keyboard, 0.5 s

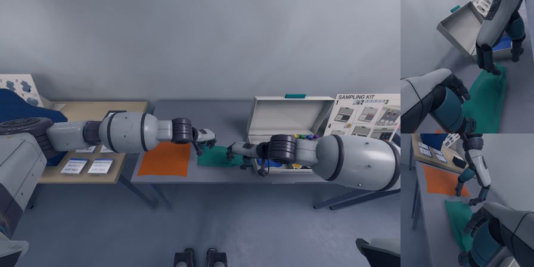R 181 599 317, 0 100 0, -68 0 74, 46, tips 21 25 153, 30 91 155, 6 91 154. L 27 594 390, -1 100 1, -71 0 -70, 45, tips 21 -25 153, 30 -91 154, 6 -91 155. Base. Head 0 50. Camera 671, 0 77 64, 100 0 0

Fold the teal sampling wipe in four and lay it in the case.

R> a19 r4 w9 q18 L> d33 f2 w23 e20 j1
